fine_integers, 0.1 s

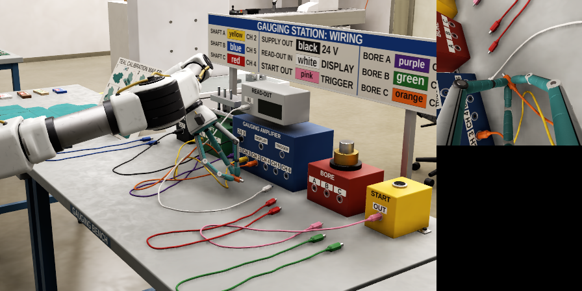R 721 -97 902, 37 -43 -82, -54 62 -57, 8, tips 0 -10 197, 12 3 198, -9 2 198. Base. Camera 61 -1521 1447, 38 88 -28, 92 -40 -1
72114,-9690,90172,-9922,26337,-8235,842,0,-972,19670,1198,344,19814,-934,242,19821,0,0,0

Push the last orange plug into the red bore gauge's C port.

71433,-12667,90875,-11155,25289,-8187,912,0,-123,19394,-1299,-554,18719,1666,-658,18721,-3,-16,2
